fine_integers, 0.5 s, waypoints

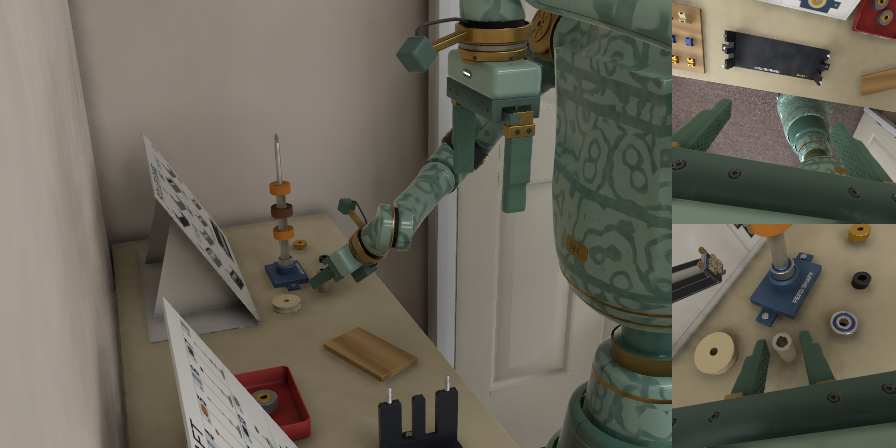R 471 -345 30, 50 -57 -65, -75 -66 0, 35. L 420 278 419, 1 -1 -100, 1 -100 1, 110. Base. Camera 722 959 671, -20 -91 -37, -97 23 -4
47094,-34477,2962,23433,-10595,10853,3464,42030,27837,41890,31349,139,93,11000,0,0,0

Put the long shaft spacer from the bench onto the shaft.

47032,-34489,2811,23461,-10604,10866,864,42046,27818,41893,31350,138,91,11000,15,19,0
